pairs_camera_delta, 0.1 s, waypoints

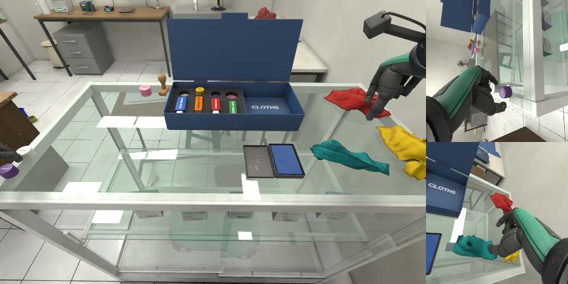R 351 -81 431, -1 70 71, 43 -64 64, 33, tips 15 14 125, 15 80 125, 7 43 74, -10 40 66, -21 39 59. L -517 58 470, -31 33 89, -77 46 -44, 32, tips 15 -14 124, 15 -79 126, 7 -44 74, -10 -41 66, -22 -39 59. Base. Head 0 44. Camera 414, 0 -70 -71

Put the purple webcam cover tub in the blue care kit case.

R: position x=+0 y=-1 z=+1 rotation rx=+0.2 ry=+0.0 rz=-0.1 thumb thumb_x=+0 thumb_y=+0 thumb_z=+0 index index_x=+0 index_y=+0 index_z=+0 middle middle_x=+0 middle_y=+0 middle_z=+0 ring ring_x=+0 ring_y=+0 ring_z=+0 little little_x=+1 little_y=+0 little_z=+0 | L: position x=+0 y=+10 z=+8 grip=-1 thumb thumb_x=+0 thumb_y=+0 thumb_z=+0 index index_x=+0 index_y=+0 index_z=+0 middle middle_x=+0 middle_y=+0 middle_z=-1 ring ring_x=+0 ring_y=+0 ring_z=+0 little little_x=+0 little_y=+0 little_z=+0 | base forward=+0 left=+0 turn_left=+0.0 | head pan=+0.0 tilt=-0.4
